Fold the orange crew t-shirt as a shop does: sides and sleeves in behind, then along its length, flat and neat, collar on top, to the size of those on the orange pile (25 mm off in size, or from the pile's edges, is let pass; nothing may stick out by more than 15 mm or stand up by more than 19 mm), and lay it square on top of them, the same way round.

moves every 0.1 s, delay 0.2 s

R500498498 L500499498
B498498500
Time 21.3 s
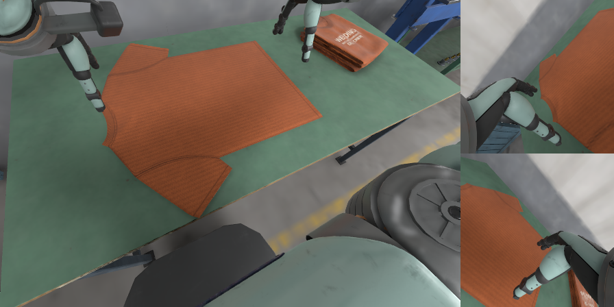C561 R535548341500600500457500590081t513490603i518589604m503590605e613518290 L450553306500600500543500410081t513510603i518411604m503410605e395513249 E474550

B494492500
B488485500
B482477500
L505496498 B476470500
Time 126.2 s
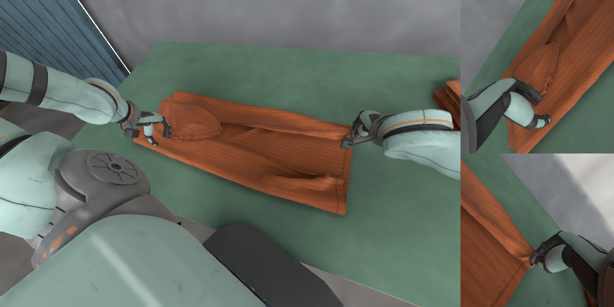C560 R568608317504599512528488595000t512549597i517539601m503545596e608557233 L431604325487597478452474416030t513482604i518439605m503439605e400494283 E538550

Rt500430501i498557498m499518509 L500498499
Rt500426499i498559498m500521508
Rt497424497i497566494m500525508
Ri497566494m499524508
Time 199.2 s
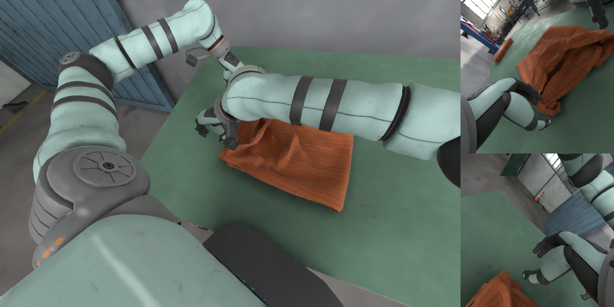C560 R475595318494600503413493548040t513513604i518565605m504566605e560542267 L492596361495600502409495541035t512484604i518437605m504437605e416550330 E538550

R512486492499507498500
R514485490499507498500
R515485490499508499500
R516486490499508499500
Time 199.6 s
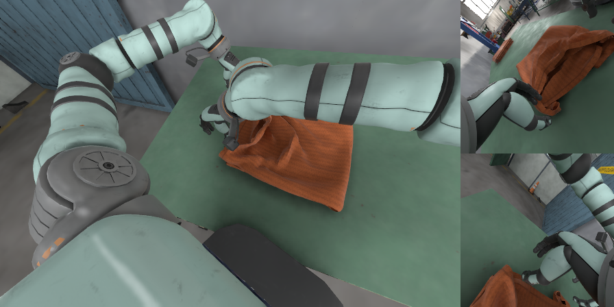C560 R481589315497600502419496558040t513513604i518566605m504566605e564533265 L492596361495600502409495541035t512484604i518437605m504437605e416550330 E538550

R516488489498507498500e510480493
R516491489498507498500
R516493490499508498500
R517496490499510499500
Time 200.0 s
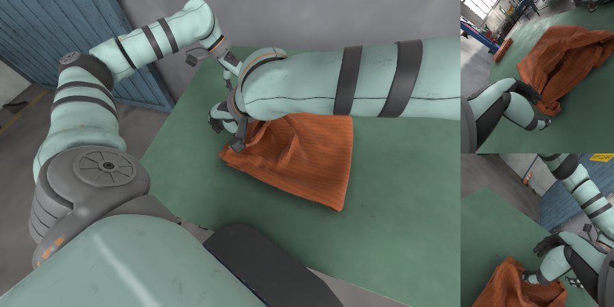C560 R487584311499600500426499567040t513513604i518566605m504566605e569524262 L492596361495600502409495541035t512484604i518437605m504437605e415550330 E538550

R518498489499512500500
R520498487500513500500
R523499486500514500500
R525499486500514500500
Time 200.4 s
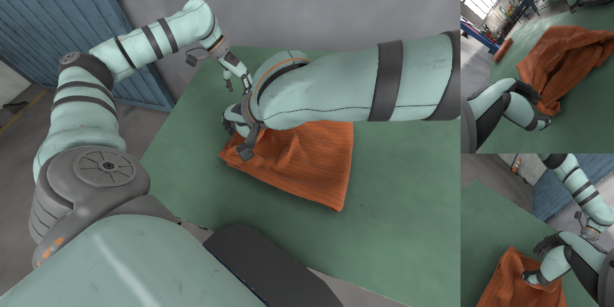C560 R496584306500600500439500579040t513513604i518566605m504566605e575518258 L492596361495600502409495541035t512484604i518437605m504437605e415550330 E538550

R526499486500514499500
R528500485500514499500
R529500484499514500500
R530499483499513500500
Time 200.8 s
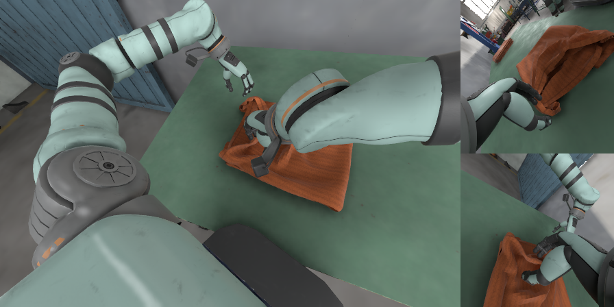C560 R507584301500600500458500591040t513513604i518566605m504566605e582513252 L492596361495600502409495541035t512484604i518437605m504437605e415550330 E538550

R532500482500513500500
R533500483500514499500
R532500483500514499500
R532500483500514499500
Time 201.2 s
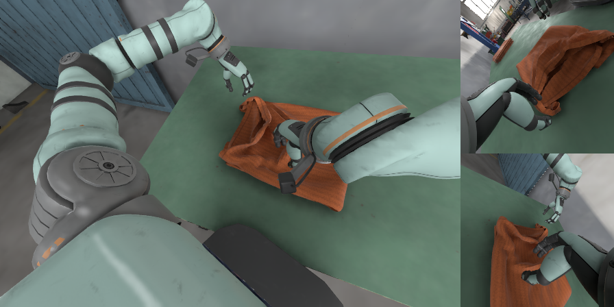C560 R523584293500600500480500598040t513513604i518566605m504566605e590511245 L492596361495600502409495541035t512484604i518437605m504437605e415550330 E538550

R532500483499514500500
R532500483499514500500
R532500483500514499500
R531500484500513499500
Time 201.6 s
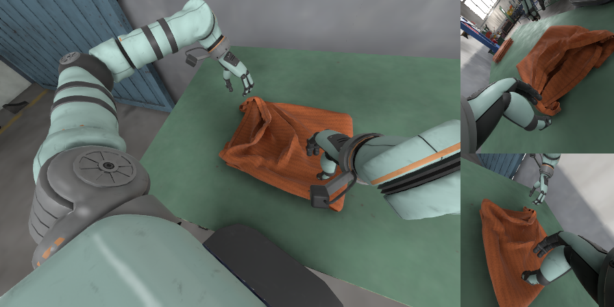C560 R535585287499600500499500600040t513513604i518566605m504566605e598509235 L492596361495600502409495541035t512484604i518437605m504437605e415550330 E538550

R529500484499513499500
R528500485499514499500
R527500486500514500500e507495482 L500498499
R524499487500514500500e506496484
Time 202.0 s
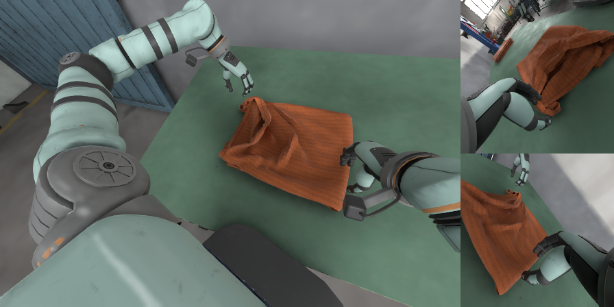C559 R548586280500600500519500598040t513513604i518566605m504566605e604508226 L492596361495600502409495541035t512484604i518437605m504437605e415550330 E538550

R521500488500514499500e501491489
R518501490499513499500e474459496
R516500491499513500500e444433502
R515497492500514499500e446446504
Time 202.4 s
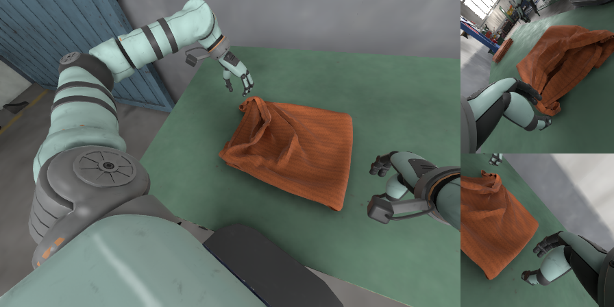C559 R557586275499600500539501592040t513513604i518566605m504566605e600499221 L492596361495600502409495541035t512484604i518437605m504437605e415550330 E538550

R513496493500515499500e467473504
R509499494500514500500e487493506
R506500496500513500500e498502507
R503499498500508499500e500503505
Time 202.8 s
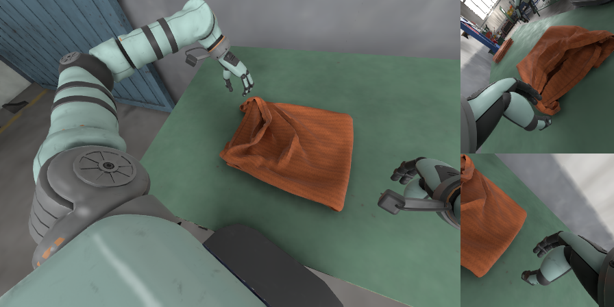C559 R564586273499600500558500582040t513513604i518566605m504566605e586485222 L492596362495600502409495541035t512484604i518437605m504437605e416550330 E538550

hold
hold
R500499498500500500500
L500498498t501501500i500499500m500499500
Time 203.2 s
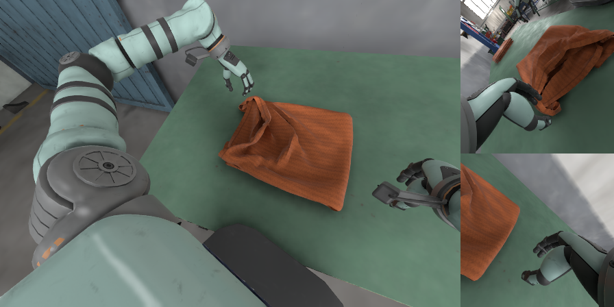C560 R564586272500600500563500577040t513513604i518566605m504566605e585485223 L492596361495600502409495541035t512484604i518437605m504437605e415550330 E538550

L502498496
R500499499 L503498493500501499500t500503500i500498500m500498500
L504497490t500502500m500498500
L505497486t500503500i500498500m500497500
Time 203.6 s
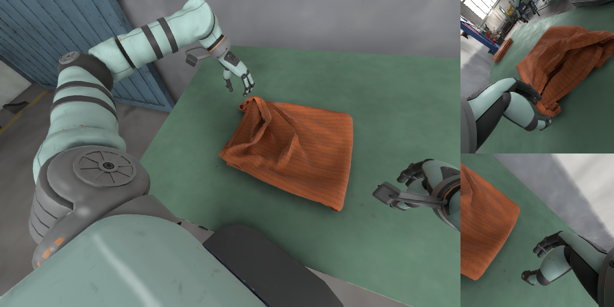C560 R564586272500600500564500577040t513513604i518566605m504566605e585485223 L493596360496600502409495542036t513485604i518436605m504436605e415550330 E538550

L507497482500500499500i500498500m500498500
L509496479499501499500t500502500i500498500m500498500
L510496477499501499500t500502500i500498500
L510496476t500502500i500498500m500498500
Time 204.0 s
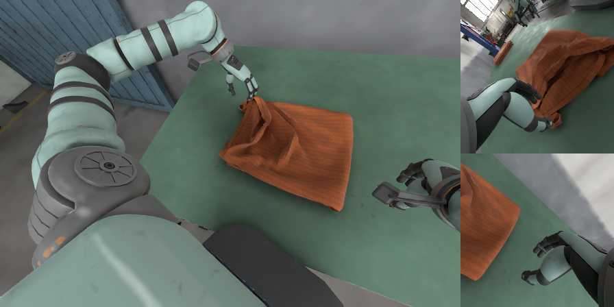C560 R564586273500600500564500577040t513513604i518566605m504566605e585485223 L496595353497600502409496542042t513488604i518434605m504433605e414549329 E538550

L510496475500501499500t500502500i500498500
L511496474t500502500i500498500m500498500e502498501
L511496476499501499500t500502500i500498500m500498500e504498502
L510497477t500502500i500498500m500498500
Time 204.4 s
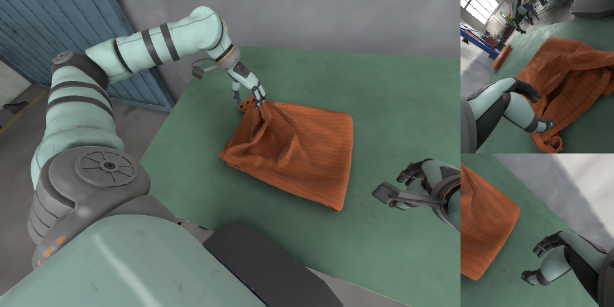C560 R564586273500600500564500577040t513513604i518566605m504566605e585485223 L500594343498600502410497543045t512490604i518432605m503432605e413548329 E538550

L509497479499500499500t500502500i500498500m500498500
L508497482t500502500i500498500m500498500
L506497485500501499500t500502500i500498500m500498500
L505498488500501499500
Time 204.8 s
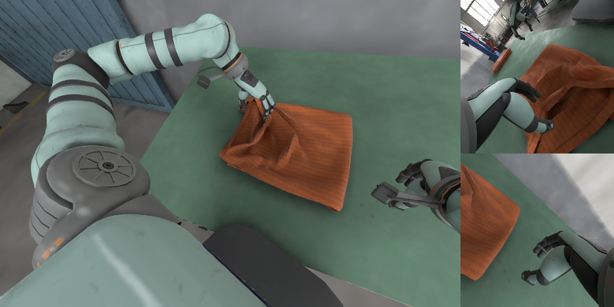C559 R564586273500600500564500577040t513513604i518566605m504566605e585485224 L505594334499600500410499544050t512492604i518429605m503429605e414548330 E538550

L504500492
L502503494
L502506495500501500500
L502508495
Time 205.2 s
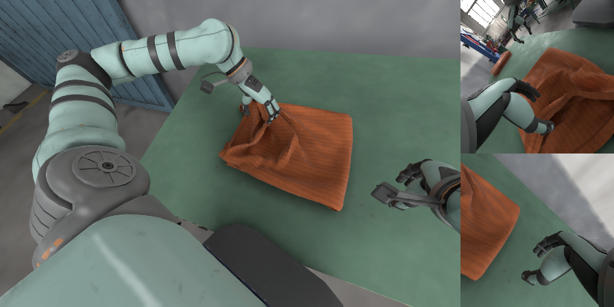C559 R564586273500600500564500577040t513513604i518566605m504566605e585485224 L506595331500600501410500545052t512493604i518428605m503428605e415549330 E538550

L502510496
L502512496
L501513496
L501513496
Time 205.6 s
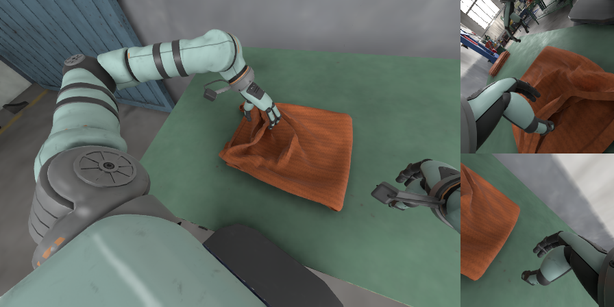C559 R564586273500600500564500577040t513513604i518566605m504566605e585485224 L507601329500600500411500545052t512493604i518428605m503428605e416552330 E538550

L501511497500501499500
L501509497
L501506498
L500504498
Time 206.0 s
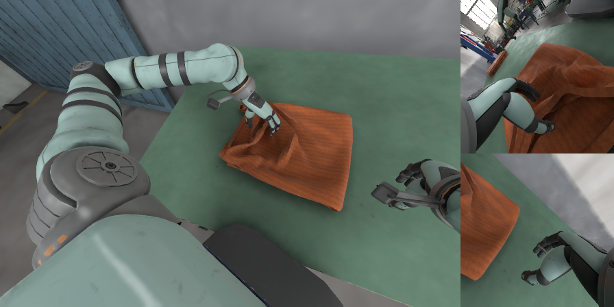C559 R564586273500600500564500577040t513513604i518566605m504566605e585485224 L508606328501600500411501546052t512493604i518428605m503428605e416556330 E538550

hold
L500499499
hold
Lt501497500i500501500m500501500
Lt501492500i500504500m500502500
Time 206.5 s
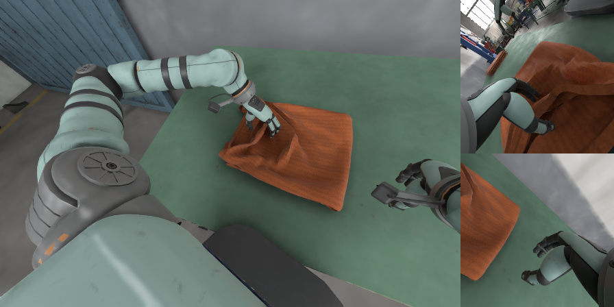C559 R564586273500600500564500577040t513513604i518566605m504566605e585485224 L508607328501600500411501546052t512493604i518428605m503428605e416556330 E538550

Lt500496500m500504500
Lt500496500m500502500
Lt500501500m500502500
hold
Lt500499500i500501500
Lt500495500i500504500m500502500
Lt500499500i500502500m500502500
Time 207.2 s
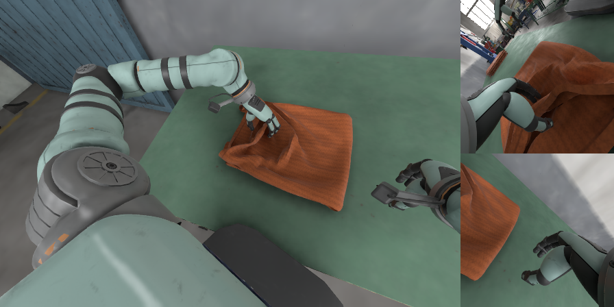C559 R564586273500600500564500577040t513513604i518566605m504566605e585485224 L508607328501600500411501546044t513488604i518432605m503432605e416556330 E538550

Lt500497500i500503500
Lt500493499i500505499m500504499
Lt500501500i500501500m500501500
Lt500496500i500503500m500502500
Lt500502500i500499500m500501500
